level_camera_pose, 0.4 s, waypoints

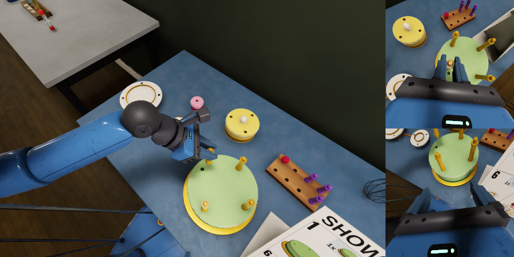R 30 479 -48, 10 71 70, 99 0 -14, 94. L 40 469 206, 67 75 1, 1 0 -100, 19. Base. Camera 669, -2 86 52, 100 2 0
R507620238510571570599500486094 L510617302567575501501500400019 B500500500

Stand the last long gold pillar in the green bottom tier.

R508620238 L510618302567575501501500400000
